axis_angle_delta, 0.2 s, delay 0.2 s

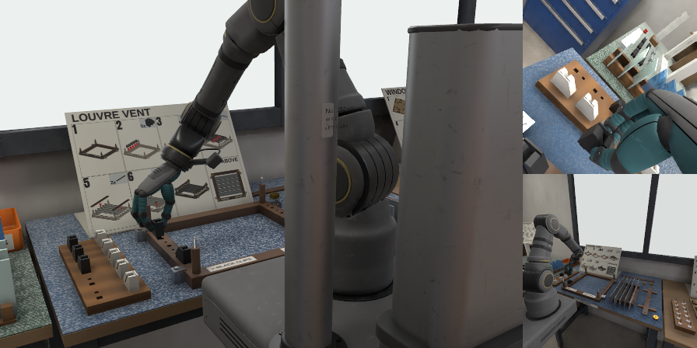R 405 176 90, 0 0 -100, 0 100 0, 11, tips 13 28 104, 17 51 105, 3 51 105. Base. Camera -446 440 421, 83 -49 -26, -51 -86 -1

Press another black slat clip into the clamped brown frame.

position: 0.5 -3.5 -2.6; rotation: -0.77 0.63 0.14 0.3; gripper: 0.0; thumb: 0.2 1.7 -0.6; index: 0.0 -1.1 -0.4; middle: 0.1 -0.6 -0.2
base: 0.0 0.0 0.0
